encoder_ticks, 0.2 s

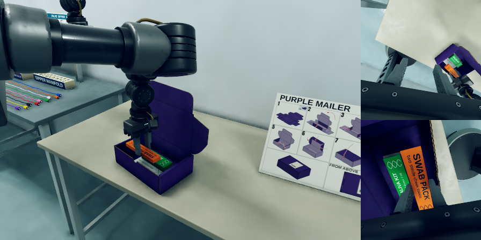R joints 83 6 -110 94 -70 -8 74, 464 -52 100, 0 0 -100, -97 -23 0, 32. L joints 124 55 -112 134 -71 20 36, 392 294 346, 0 -17 -99, 71 -70 12, 54. Torso joints 837. Base. Camera 176 -698 567, 50 74 -45, 83 -56 2
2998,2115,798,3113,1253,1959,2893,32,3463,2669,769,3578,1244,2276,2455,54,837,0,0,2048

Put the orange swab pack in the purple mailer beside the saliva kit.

2942,2106,770,3050,1295,1925,2841,0,3463,2668,769,3578,1244,2276,2456,54,837,0,0,2048
